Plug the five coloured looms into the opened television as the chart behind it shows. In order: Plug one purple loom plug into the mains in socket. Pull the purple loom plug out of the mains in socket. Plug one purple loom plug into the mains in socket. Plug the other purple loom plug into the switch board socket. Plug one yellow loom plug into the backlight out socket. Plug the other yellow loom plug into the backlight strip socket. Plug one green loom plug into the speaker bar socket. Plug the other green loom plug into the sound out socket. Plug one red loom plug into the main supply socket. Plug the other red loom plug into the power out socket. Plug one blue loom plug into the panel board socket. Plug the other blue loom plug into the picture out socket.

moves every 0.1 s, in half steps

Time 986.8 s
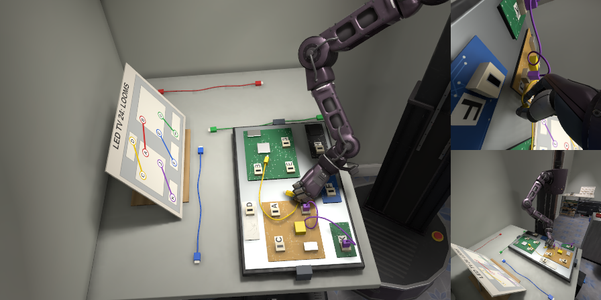C551 R536747406443579522460496408004t513527605i513551605m506537563r492534555l482533550e552671469

R500504500507500496500
Ri500501500
hold
hold
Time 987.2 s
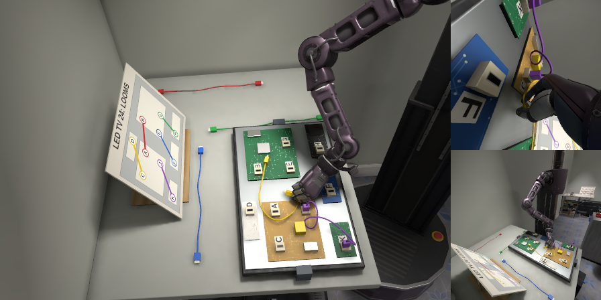C551 R536747406445580524460500408004t513527605i513550605m506537563r492534555l482533550e552670468

Ri500502500
hold
hold
hold
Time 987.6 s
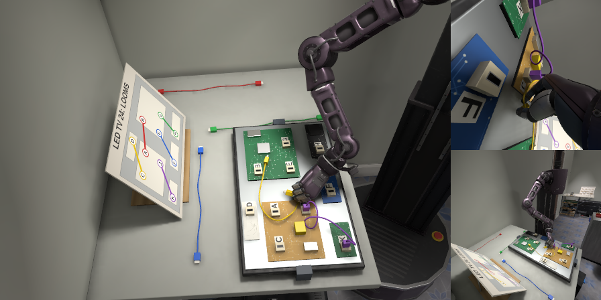C551 R536747406445580524460500408004t513527605i513550605m506537563r492534555l482533550e552670468

Ri499503501
R501500498t500506500i500497501
R501498496
Rt500506500i501494500
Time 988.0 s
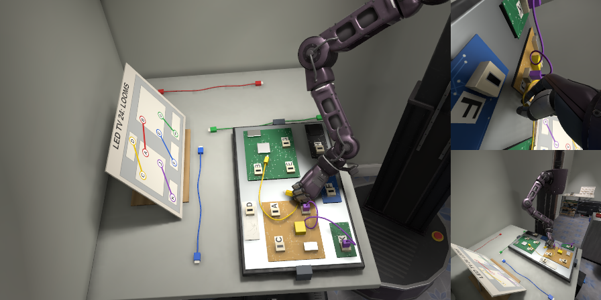C551 R536747406445580524460500408000t513531605i513549606m506537563r492534555l482533550e552670468

R501498498t500506500i501493499
Rt500506500i501493499
Rt500506499i501493498
Rt500507499i501492498
